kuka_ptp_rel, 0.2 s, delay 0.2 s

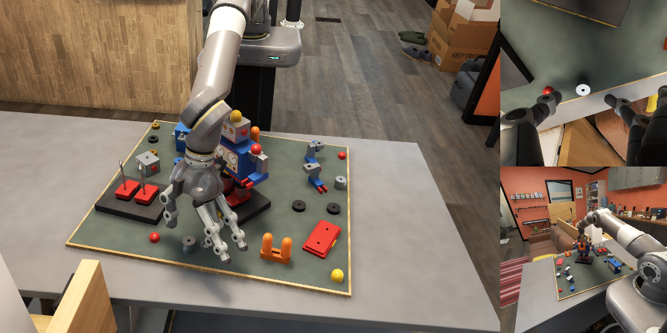R joints 3 67 -3 47 -22 64 -76, 858 -89 75, 19 -13 -97, 54 84 0, 77, tips 0 -52 176, 30 125 157, 0 49 178, -30 124 157. Torso joints 788. Base. Camera 1499 43 752, -80 -1 -60, -4 100 5

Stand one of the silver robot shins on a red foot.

PTP_REL {A1 0.05, A2 0.97, A3 0.09, A4 -0.03, A5 0.21, A6 -1.13, A7 0.51}
GRIP(41.7)
SET_thumb({thumb_x 0.0, thumb_y 7.5, thumb_z 0.0})
SET_middle({middle_x 0.0, middle_y -4.9, middle_z 0.0})
